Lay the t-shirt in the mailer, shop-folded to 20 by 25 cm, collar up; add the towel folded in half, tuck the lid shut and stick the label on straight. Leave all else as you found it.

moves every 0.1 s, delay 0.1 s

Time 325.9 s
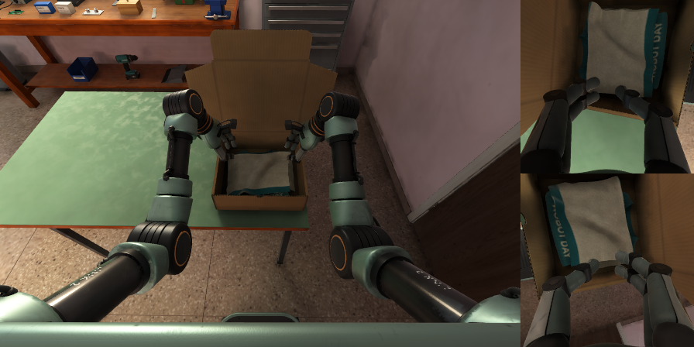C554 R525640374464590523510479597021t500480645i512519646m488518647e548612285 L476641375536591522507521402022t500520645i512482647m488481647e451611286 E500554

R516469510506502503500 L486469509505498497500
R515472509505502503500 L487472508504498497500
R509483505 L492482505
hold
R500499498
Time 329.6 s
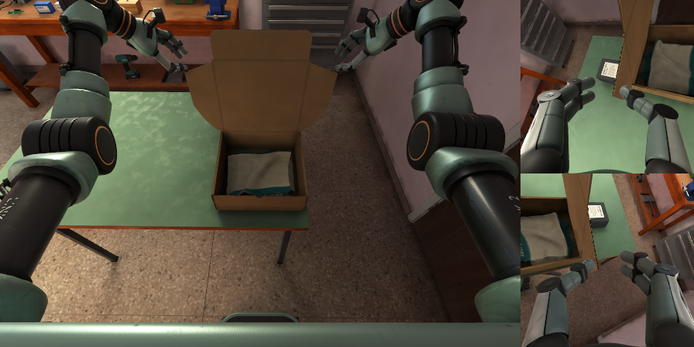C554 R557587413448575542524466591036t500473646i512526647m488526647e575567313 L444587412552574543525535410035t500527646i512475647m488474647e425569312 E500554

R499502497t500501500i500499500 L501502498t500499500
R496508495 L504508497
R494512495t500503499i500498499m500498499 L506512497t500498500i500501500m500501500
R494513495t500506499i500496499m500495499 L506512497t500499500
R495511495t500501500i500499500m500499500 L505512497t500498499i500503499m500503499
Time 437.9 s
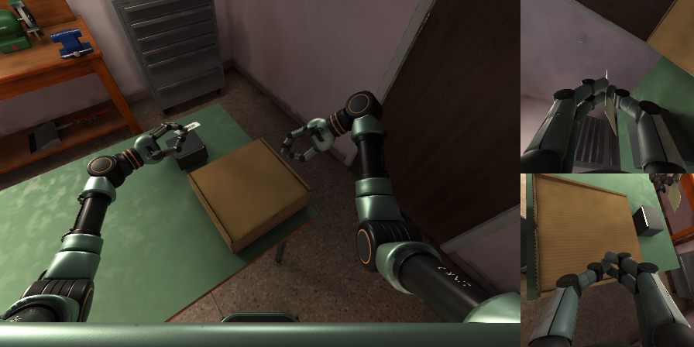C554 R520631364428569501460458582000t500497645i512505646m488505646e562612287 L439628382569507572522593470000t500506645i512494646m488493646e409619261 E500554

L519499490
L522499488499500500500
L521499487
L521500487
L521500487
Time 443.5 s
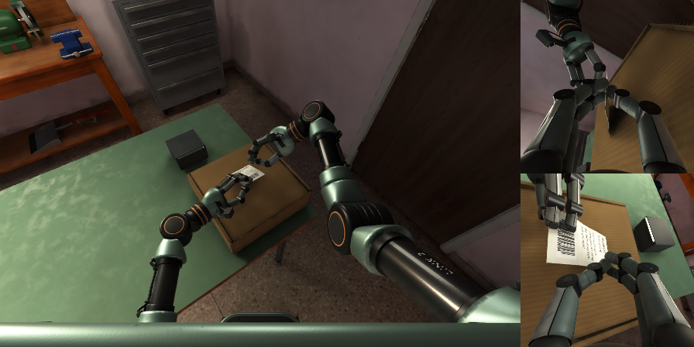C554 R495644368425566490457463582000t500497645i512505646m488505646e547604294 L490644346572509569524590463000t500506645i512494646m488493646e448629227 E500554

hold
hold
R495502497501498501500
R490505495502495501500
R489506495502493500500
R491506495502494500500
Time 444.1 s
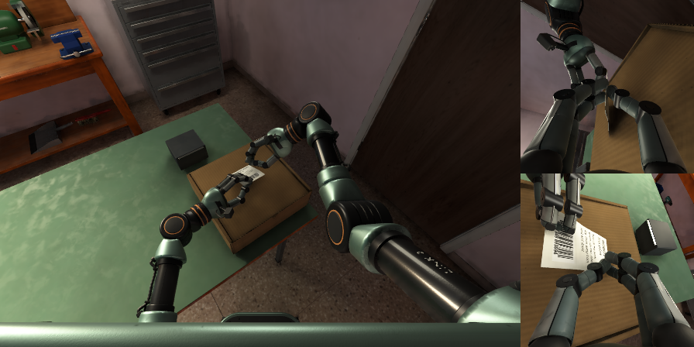C554 R493645367425565489455462581000t500497645i512505646m488505646e546603294 L490644346572509569524590463000t500506645i512494646m488493646e448629227 E500554

R492506495502495500500
R493506496501496500500
R495505497501497500500
R496505497 L500500499
R497504497
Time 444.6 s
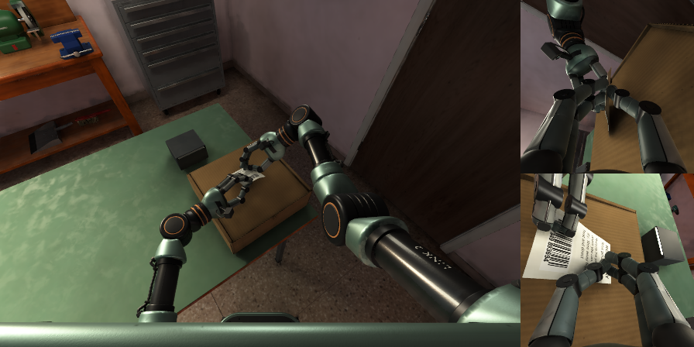C554 R488649365426566483447459575000t500497645i512505646m488505646e544600297 L490644346572509569524590463000t500506645i512494646m488493646e448629227 E500554

R499504497
R500505497 L500500500
R500505498 L499500500
R500504498 L499500500499500499500
R500503498500500500500t500503499i500496499m500497499
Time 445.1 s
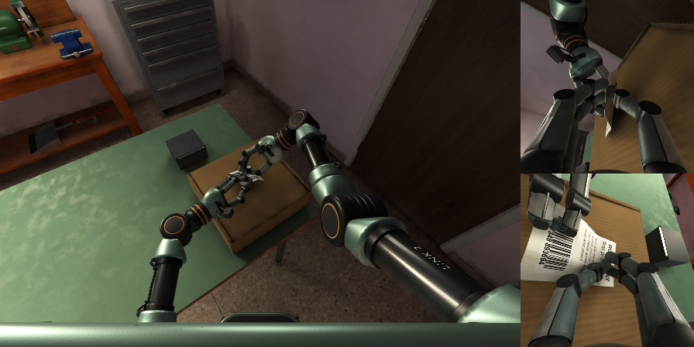C554 R487652365426566483447459574000t500497644i512505646m488505646e543600297 L489644346572509569524590463000t500506645i512494646m488493646e448629227 E500554

R500504498 L500500500
R500505498
R501506498 L500500501
R501507498
hold
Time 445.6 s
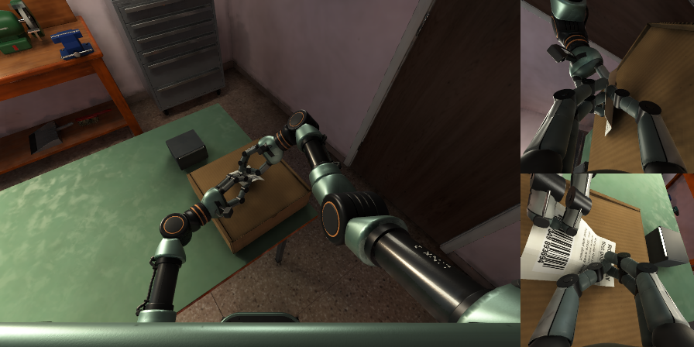C554 R487652365426565484447458574000t500497644i512504646m488505646e543600298 L489645347572509568525589462000t500506645i512493646m488494646e447629228 E500554

hold
R501508498
hold
Rt500503498m500496499
Rt500504498i500496498m500495499
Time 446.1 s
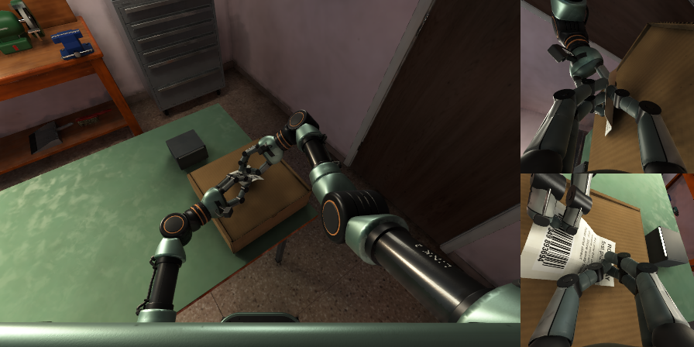C554 R487652366426565484447458574000t500497644i512504646m488505646e543599298 L489645347572509568525589462000t500506644i512493646m488494646e447629229 E500554

Rt500505498i500495498
R501504498t500505497i500494497m500494498
R502501499t500506497m500493498
R503498501t500507496i500493496
R504495501m500492497
R503492501t500505498i500495498m500494498
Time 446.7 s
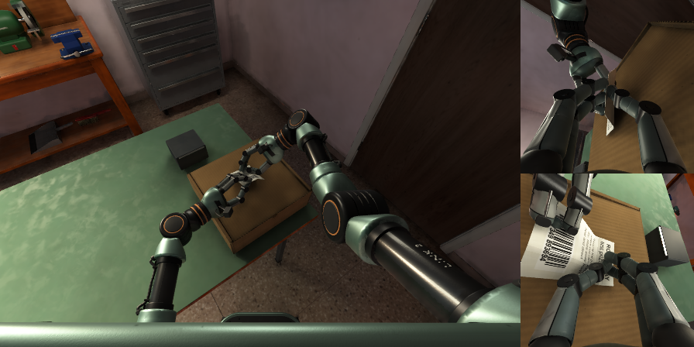C554 R488652365426566483447459574000t500498644i512504646m488505646e544599298 L489645347572509568525589462000t500506645i512494646m488494646e447629228 E500554

R502491500i500494498
R502491501t500506497m500494498
R502492501t500505498m500495498
R502491502i500495498
R502492501
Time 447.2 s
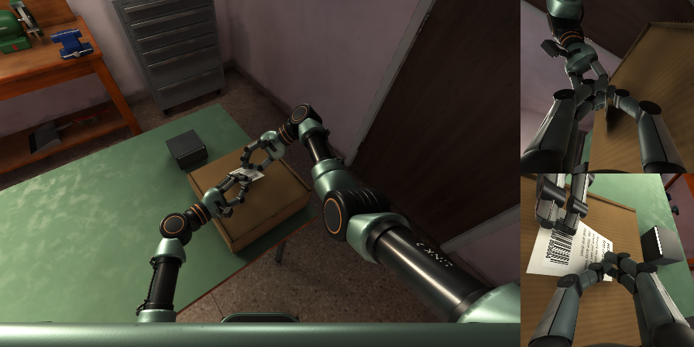C554 R489648367426566483447459574000t500498644i512503646m488504646e544599298 L489645347572509569525589462000t500506645i512493646m488494646e447629228 E500554

R502494500t500505498 Lm500507497
R501497499t500503498i500496498m500497498
Rt500500499i500498500m500499500
Rt500498500i500499500m500501500
Rt500499500m500499500
Rt500501500i500499499
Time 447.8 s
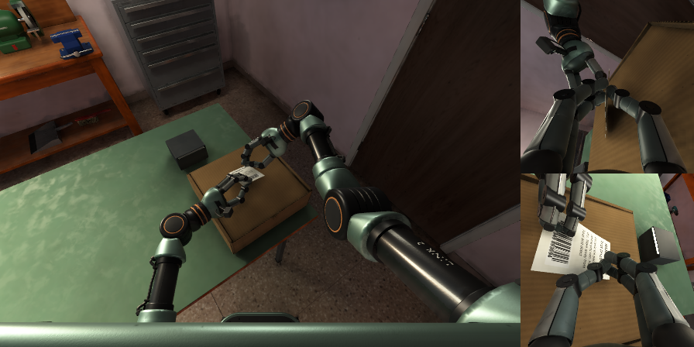C554 R490646367426566483447459574000t500497644i512504647m488504646e544598298 L489645347572509568525589462000t500506645i512494646m488494646e447629228 E500554

hold
hold
Rt500501500
hold
hold
Rt500500499i500499500
hold
hold
Rt500501500i500499499
Ri500499499m500498499
hold
Rm500499499
hold
hold
hold
hold
hold
hold
hold
hold
hold
hold
hold
hold
hold
hold
hold
hold
hold
hold
hold
hold
Li500508496
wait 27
R500500499
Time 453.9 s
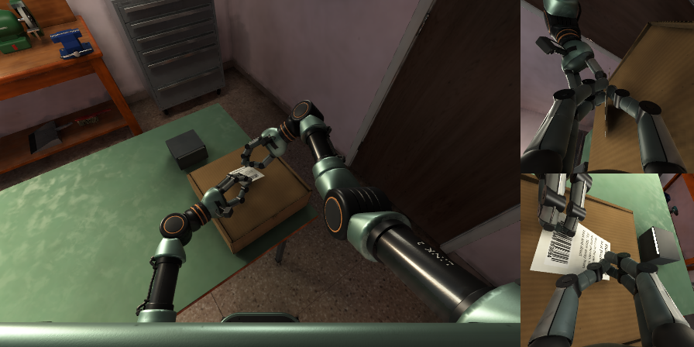C554 R490646367426566483447459574000t500496645i512504646m488504646e544598298 L489645347572509568525589462000t500506645i512494646m488493646e447629228 E500554

R500501499501501500500 L500499498500499500500
R500502499 L501499498500498500500
R500502499500501500500 L501499498501498500500
R500502499500502500500 L501499498
R500502499 L501499499501499501500
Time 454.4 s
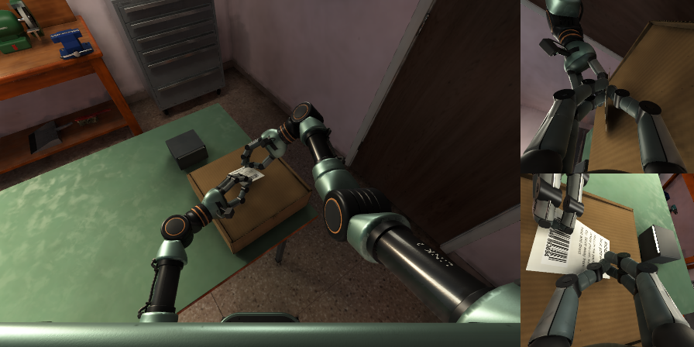C554 R489647367426566485448459575000t500496645i512504646m488504646e544599298 L489645347571509570526589463000t500506645i512494646m488493646e448629227 E500554

R500502499501501501500 L501499499501498501500
R500501499501501501500
L501499499500499500500
L500498499
R500499499
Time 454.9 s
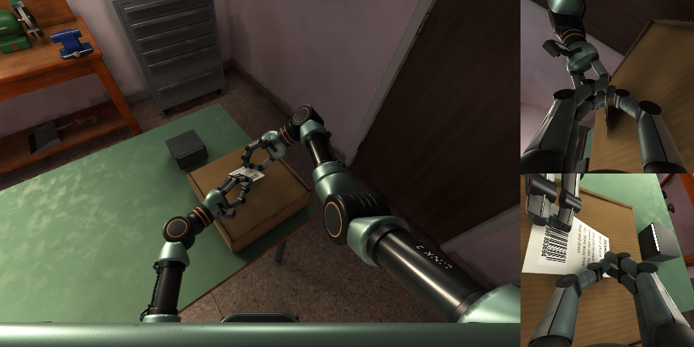C554 R489649368425565487450458576000t500496645i512504646m488504646e544600297 L490645346569509572526590464000t500506645i512494646m488493646e450628226 E500554

L500499499
hold
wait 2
L500500500
hold
L500499499
